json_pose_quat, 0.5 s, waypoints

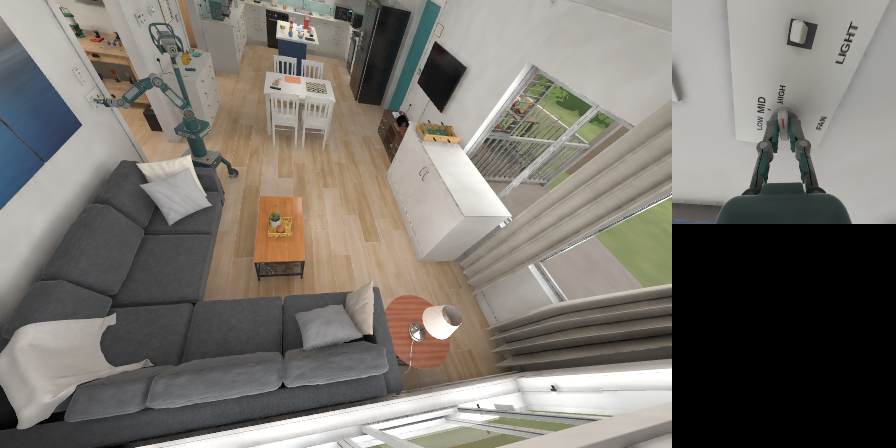R -465 -447 1180, -95 -31 -1, -6 22 -97, 11. Base. Camera 1793 -2122 2464, 3 62 -78, 97 18 18
{"arm": {"position": [-0.465, -0.447, 1.180], "rotation": [0.477, -0.349, -0.617, 0.519], "gripper": 0.011}, "base": [0.000, 0.000, 0.000]}

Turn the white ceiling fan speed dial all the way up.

{"arm": {"position": [-0.466, -0.445, 1.180], "rotation": [0.479, -0.354, -0.613, 0.519], "gripper": 0.024}}
